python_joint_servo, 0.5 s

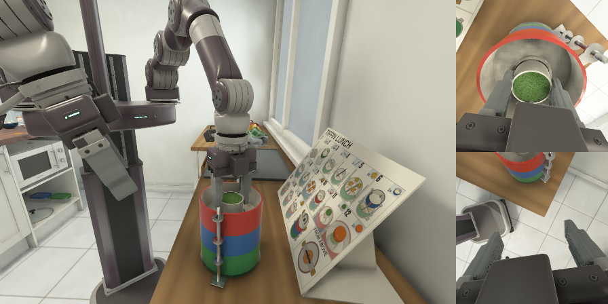R joints -5 35 23 74 29 48 -100, 537 -71 1119, 3 36 -93, 100 -9 0, 94. L joints -6 65 -6 81 0 41 -7, 560 137 1011, 0 1 -100, -23 -97 0, 55. Torso joints 875. Base. Camera 872 -117 1250, -75 59 -30, 61 79 1
right.servo_j([-0.080, 0.608, 0.401, 1.293, 0.499, 0.839, -1.737])
right.gripper.move(0.094)
left.servo_j([-0.107, 1.130, -0.105, 1.408, -0.008, 0.709, -0.122])
left.gripper.move(0.055)
torso.move(0.875)
base.move(0.000, 0.000, 0.000)

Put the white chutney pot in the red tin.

right.servo_j([-0.080, 0.609, 0.401, 1.292, 0.499, 0.840, -1.737])
left.servo_j([-0.106, 1.148, -0.097, 1.399, -0.008, 0.688, -0.122])
left.gripper.move(0.050)
